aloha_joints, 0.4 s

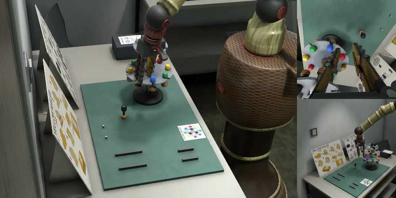R joints -16 7 44 80 -19 52 102, 596 92 210, 5 -25 -97, 96 28 -2, 34. Torso joints 256. Base. Camera 1054 1434 1146, -27 -76 -60, -95 31 4
[-0.283, 0.125, 0.760, 1.395, -0.329, 0.902, 1.780, 0.26, 0.256, 0.000, 0.000, 0.000]

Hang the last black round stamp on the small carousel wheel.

[-0.275, 0.366, 0.747, 1.209, -0.350, 0.859, 1.816, 0.26, 0.256, 0.000, 0.000, 0.000]
